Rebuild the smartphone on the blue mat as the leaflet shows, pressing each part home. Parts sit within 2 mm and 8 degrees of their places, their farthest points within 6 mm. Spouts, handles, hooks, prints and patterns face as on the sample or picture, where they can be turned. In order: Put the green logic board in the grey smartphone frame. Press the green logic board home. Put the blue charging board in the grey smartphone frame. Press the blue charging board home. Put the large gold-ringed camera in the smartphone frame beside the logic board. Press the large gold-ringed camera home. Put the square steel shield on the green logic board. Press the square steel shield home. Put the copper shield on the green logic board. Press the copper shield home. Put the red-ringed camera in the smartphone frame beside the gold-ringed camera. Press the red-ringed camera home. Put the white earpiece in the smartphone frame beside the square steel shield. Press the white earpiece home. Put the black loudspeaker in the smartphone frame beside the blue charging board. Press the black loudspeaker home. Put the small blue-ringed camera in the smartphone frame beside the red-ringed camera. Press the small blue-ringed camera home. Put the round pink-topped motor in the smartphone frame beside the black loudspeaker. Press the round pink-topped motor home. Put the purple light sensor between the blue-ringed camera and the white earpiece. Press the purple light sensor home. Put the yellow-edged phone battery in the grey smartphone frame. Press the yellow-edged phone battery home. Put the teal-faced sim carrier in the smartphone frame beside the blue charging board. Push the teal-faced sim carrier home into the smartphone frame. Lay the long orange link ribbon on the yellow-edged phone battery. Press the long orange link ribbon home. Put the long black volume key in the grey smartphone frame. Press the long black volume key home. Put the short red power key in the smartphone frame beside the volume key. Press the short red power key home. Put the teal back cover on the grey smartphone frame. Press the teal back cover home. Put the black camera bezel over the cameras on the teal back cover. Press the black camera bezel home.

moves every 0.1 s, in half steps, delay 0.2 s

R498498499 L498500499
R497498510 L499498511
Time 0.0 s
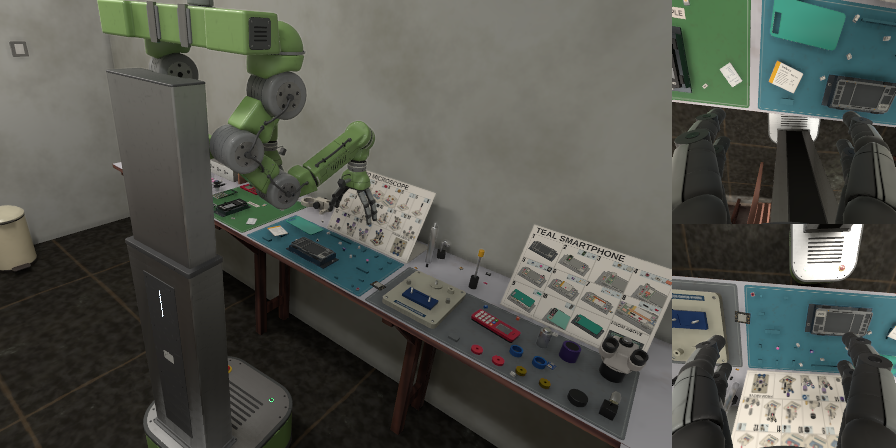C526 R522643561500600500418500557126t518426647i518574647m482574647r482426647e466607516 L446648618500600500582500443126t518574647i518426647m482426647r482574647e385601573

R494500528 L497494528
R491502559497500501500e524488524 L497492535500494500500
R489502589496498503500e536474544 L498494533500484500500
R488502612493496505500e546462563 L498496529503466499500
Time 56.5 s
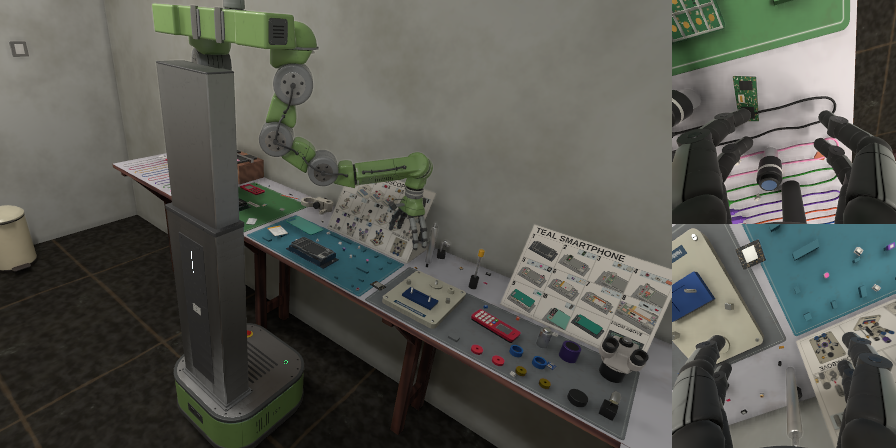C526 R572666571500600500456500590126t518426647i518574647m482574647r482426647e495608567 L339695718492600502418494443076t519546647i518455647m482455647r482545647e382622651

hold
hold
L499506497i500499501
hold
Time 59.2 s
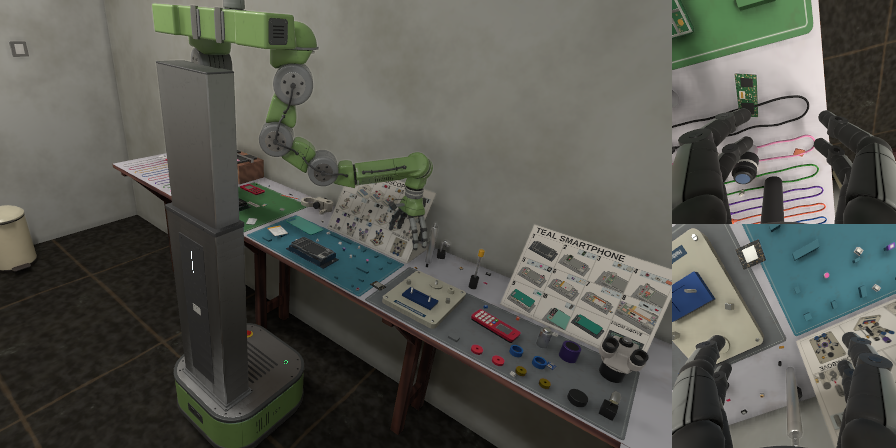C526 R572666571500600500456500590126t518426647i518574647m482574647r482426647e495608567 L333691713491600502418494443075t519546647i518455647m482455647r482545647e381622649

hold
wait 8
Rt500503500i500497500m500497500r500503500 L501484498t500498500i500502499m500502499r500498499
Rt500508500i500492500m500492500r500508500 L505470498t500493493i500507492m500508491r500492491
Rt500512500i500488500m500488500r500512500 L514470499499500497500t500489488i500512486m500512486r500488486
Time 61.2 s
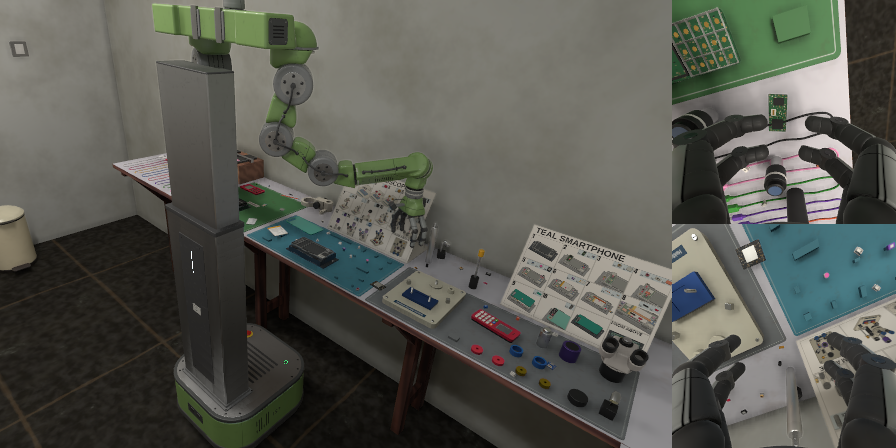C526 R572666571500600500456500590097t518443647i518556647m482556647r482444647e495608567 L345692714499600500416499445036t519527630i518476631m482476631r482524631e384622648

Rt500509500i500491500m500491500r500509500 L503514499t500500499i500501500m500501500r500499500
Rt500501500i500500499m500500499r500500499 L499506497t500494498i500503499m500503499r500497499
Rt500500499i500503499m500503499r500497499 L499504497t500497500i500497501m500496501r500504501
Rt500497499 Li500497501m500497501
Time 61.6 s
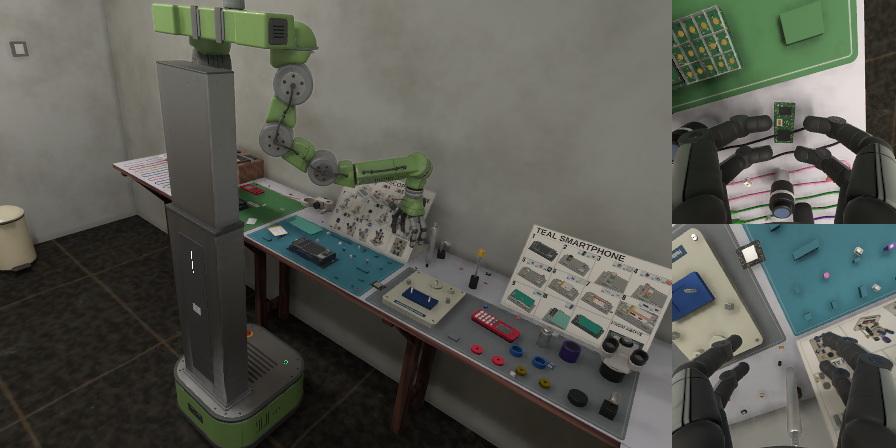C526 R572666571500600500456500590085t518448647i518549647m482549647r482451647e495608567 L347697714500600500416500446030t519526630i518480630m482480630r482520630e384623648

Lm500497501r500503501
hold
hold
hold
hold
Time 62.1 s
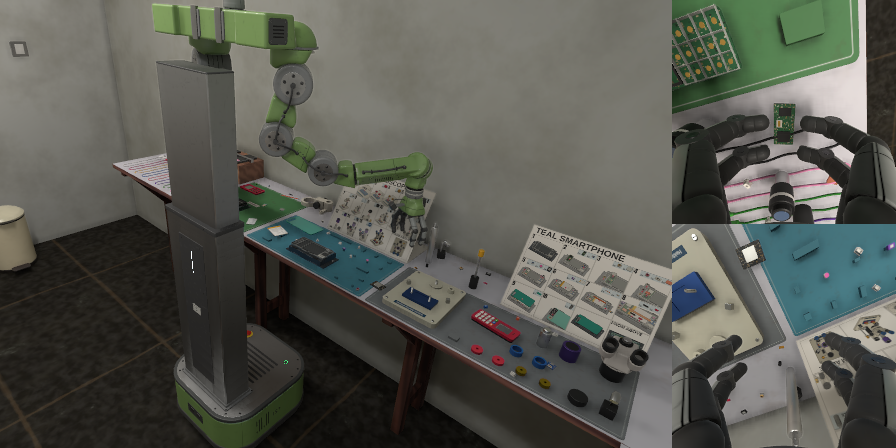C526 R572666571500600500456500590092t518446646i518554646m482554646r482446646e495608567 L347697714500600500416500445030t519523630i518477631m482477631r482523631e384623648

hold
R500500500
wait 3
L498508499
L501516498
L501522498
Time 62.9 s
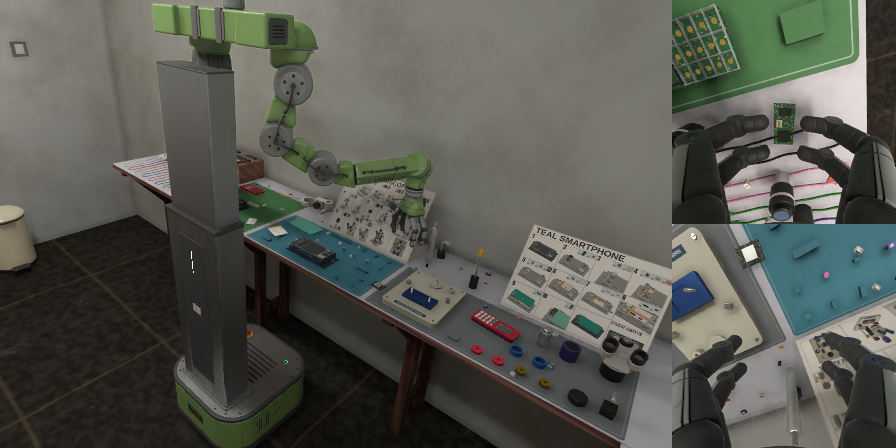C526 R572666571500600500456500590092t518446646i518554646m482554646r482446646e495608567 L347697714500600500416500445030t519523630i518477631m482477631r482523631e384623648

L499524497
L499520497
L499512497
hold
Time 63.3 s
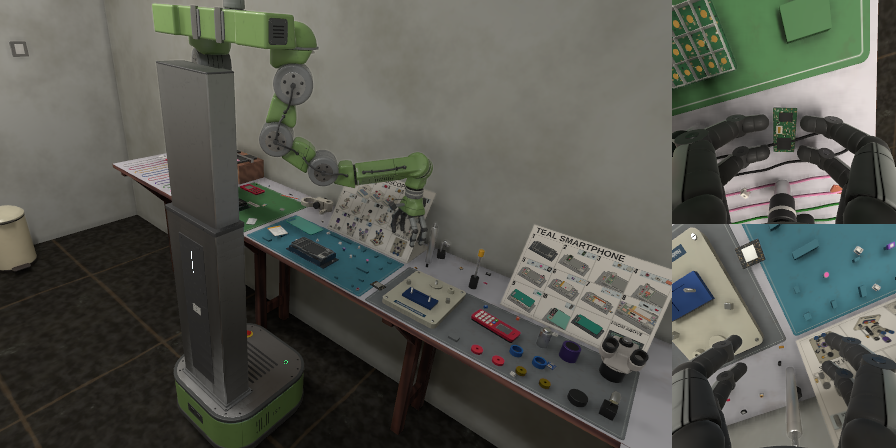C526 R572666571500600500456500590092t518446646i518554646m482554646r482446646e495608567 L347701714500600500416500446030t519523630i518477631m482477631r482523631e384623648

L499502497
hold
hold
L499500497t500494500i500505500m500505500r500495500
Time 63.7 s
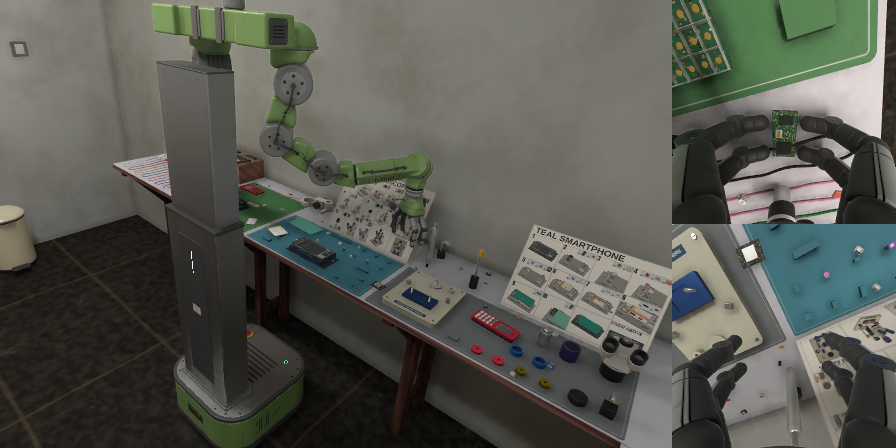C526 R572666571500600500456500590092t518446646i518554646m482554646r482446646e495608567 L347703714500600500416500445030t519523630i518477630m482477631r482523630e384623648

L499498497i500511500m500511500r500489500
Lm500510500r500490500
Lt500497500i500505500m500505500r500495500
Lt500500499i500502498m500502498r500497498
Lt500498498i500505496m500505496r500493496
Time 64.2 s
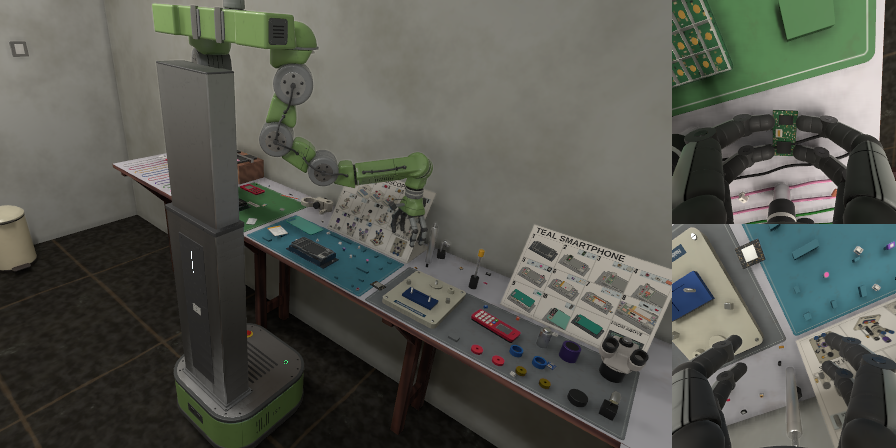C526 R572666571500600500456500590092t518446646i518554646m482554646r482446646e495608567 L347702714500600500416500445020t519519631i518483632m482483632r482518632e384623648

Lt500497497i500507495m500508495r500491495
Lt500496497i500508495r500491495
hold
Lt500496498i500508496
hold
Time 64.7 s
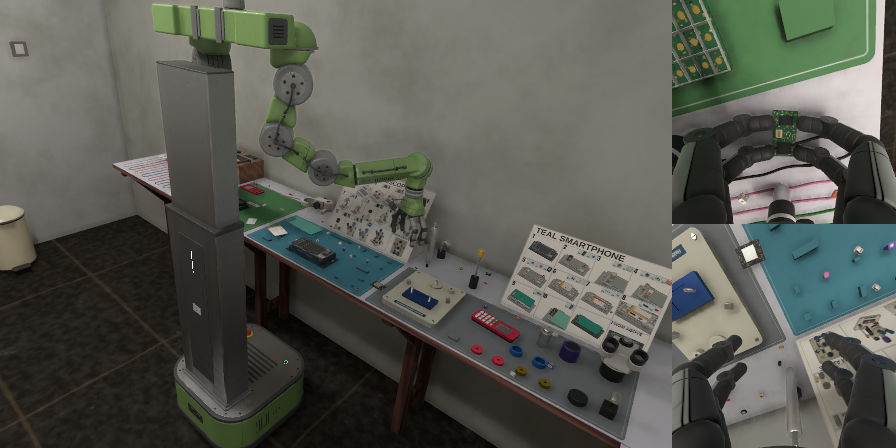C526 R572666571500600500456500590092t518446646i518554646m482554646r482446646e495608567 L347702714500600500416500445020t519519630i518483631m482482631r482518631e384623648

hold
R498482499 L498494499
R498464499 L498490499
R499444502 L500484500
R499438502 L501480498500502500500
R499446502 L502470501500508500500
